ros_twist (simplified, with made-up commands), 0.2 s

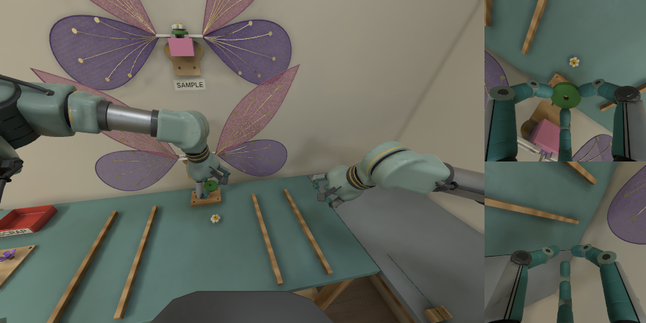R 496 -266 217, 56 9 -82, 83 -4 56, 23, tips 0 -19 146, 17 10 146, -16 9 146. L 513 105 222, 25 -6 -97, -94 23 -26, 41, tips 0 30 133, 25 -14 132, -23 -13 132. Base. Head 0 34. Camera 114 -1 596, 82 0 -57, 0 -100 0

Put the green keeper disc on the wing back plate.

right_twist: {linear: {x: 0.000, y: 0.000, z: 0.000}, angular: {x: 0.00, y: 0.00, z: 0.00}}
right_gripper: {position: 0.023}
right_thumb: {thumb_x: 0.000, thumb_y: 0.000, thumb_z: 0.000}
right_index: {index_x: 0.000, index_y: 0.000, index_z: 0.000}
right_middle: {middle_x: 0.000, middle_y: 0.000, middle_z: 0.000}
left_twist: {linear: {x: 0.113, y: 0.114, z: 0.169}, angular: {x: 0.10, y: 0.23, z: -0.14}}
left_gripper: {position: 0.026}
left_thumb: {thumb_x: 0.000, thumb_y: 0.000, thumb_z: 0.000}
left_index: {index_x: 0.000, index_y: 0.000, index_z: 0.000}
left_middle: {middle_x: -0.006, middle_y: 0.002, middle_z: 0.004}
cmd_vel: {linear: {x: 0.000, y: 0.000}, angular: {z: 0.00}}
head: {pan: 0.00, tilt: 0.00}
